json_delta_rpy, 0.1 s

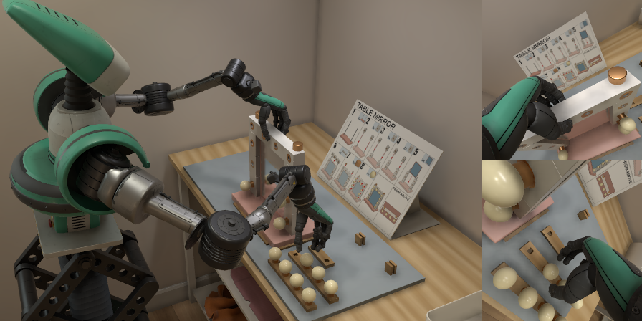R 530 -260 89, -31 -29 -91, 92 15 -36, 46, tips 15 16 124, 24 77 125, 6 77 125, -10 41 66, -21 40 59. L 565 -1 300, 0 -19 -98, -100 -1 1, 30, tips 15 -24 125, 21 -69 125, 4 -69 125, -13 -70 121, -28 -69 109. Base. Camera -106 -1275 1026, 35 80 -49, 91 -41 -2

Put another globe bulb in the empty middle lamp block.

{"left": {"grip": 0.16, "thumb": {"thumb_x": 0.0, "thumb_y": 2.0, "thumb_z": 0.2}}}
